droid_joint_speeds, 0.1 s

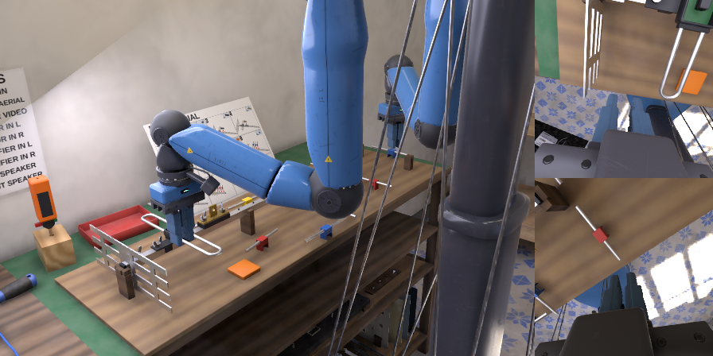R joints 43 -4 116 0 -112 -17, 314 -431 170, 0 0 -100, -42 -91 0, 9. L joints 25 -9 122 0 -112 -26, 341 337 176, 2 1 -100, -2 -100 -1, 18. Torso joints 829. Base. Camera -417 849 666, 65 -66 -38, -72 -69 -4

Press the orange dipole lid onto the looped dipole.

[0.00, -0.01, 0.01, 0.00, 0.00, 0.00, 0.90, 0.01, 0.01, -0.01, 0.00, 0.00, -0.01, 0.81, 0.000, 0.003, -0.234, 0.01]
